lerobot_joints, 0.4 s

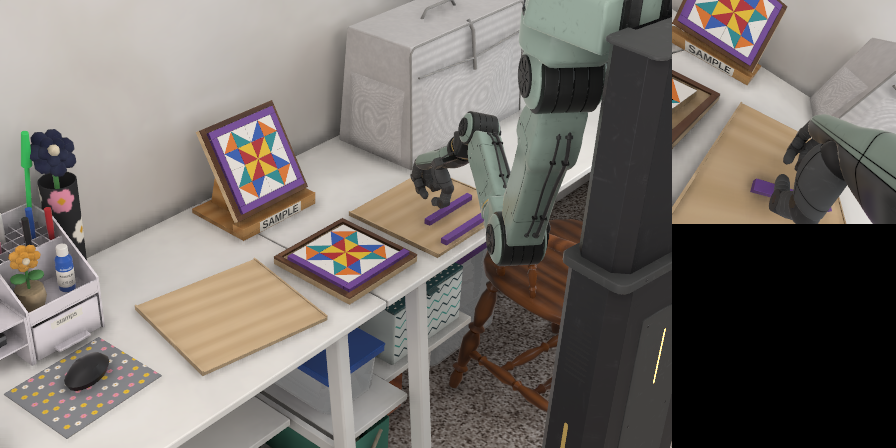R joints 33 14 91 16 -72 -26, 602 -251 47, -1 0 -100, 99 -12 -1, 8, tips 22 37 129, 24 76 130, 8 52 89, -14 49 79. Torso joints 624. Base. Camera -896 1241 1283, 66 -54 -53, -63 -78 1
{"j1.pos": 32.8, "j2.pos": 14.0, "j3.pos": 91.5, "j4.pos": 16.0, "j5.pos": -72.4, "j6.pos": -26.2, "grip.pos": 7, "thumb_x.pos": 22.3, "thumb_y.pos": 36.6, "thumb_z.pos": 128.8, "index_x.pos": 23.8, "index_y.pos": 75.9, "index_z.pos": 130.1, "middle_x.pos": 8.2, "middle_y.pos": 52.2, "middle_z.pos": 89.2, "ring_x.pos": -13.6, "ring_y.pos": 48.8, "ring_z.pos": 79.4, "t1.pos": 623.8, "forward.pos": 0.0, "left.pos": 0.0, "turn_left.pos": 0.0}

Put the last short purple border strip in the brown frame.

{"j1.pos": 40.1, "j2.pos": 19.4, "j3.pos": 81.1, "j4.pos": 27.6, "j5.pos": -75.3, "j6.pos": -49.1, "grip.pos": 8, "thumb_x.pos": 22.2, "thumb_y.pos": 36.8, "thumb_z.pos": 128.7, "index_x.pos": 23.8, "index_y.pos": 76.1, "index_z.pos": 130.1, "middle_x.pos": 8.2, "middle_y.pos": 52.2, "middle_z.pos": 89.4, "ring_x.pos": -13.6, "ring_y.pos": 48.8, "ring_z.pos": 79.5, "t1.pos": 623.8, "forward.pos": -0.2, "left.pos": 0.0, "turn_left.pos": 0.0}
